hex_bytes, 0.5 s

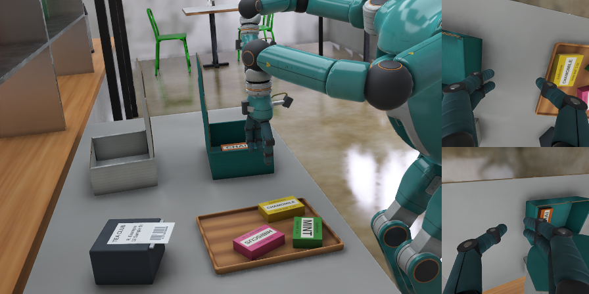R 65 377 1570, -6 96 -28, 12 -27 -95, 27, tips 0 -23 146, 12 21 147, -12 21 147. L 63 445 1124, -1 100 1, 26 1 -96, 69, tips 0 44 145, 12 -43 147, -12 -43 147. Base. Camera 550, -3 35 94, 100 8 0

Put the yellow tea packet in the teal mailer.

800800800800800800CA28008008008008008008008008007BAD9B8447F47F172F721800800800800800800800800800800800800
